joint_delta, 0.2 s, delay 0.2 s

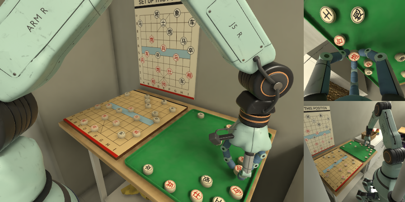R joints 50 33 101 13 40 -72, 299 -393 45, 0 0 -100, 98 21 0, 26, tips 0 -21 146, 18 10 147, -18 10 146. Torso joints 189. Base. Camera -104 -380 413, 76 49 -43, 52 -85 -4

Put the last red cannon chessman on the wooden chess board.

R473472528496497455485t500504499i494497498m505497498
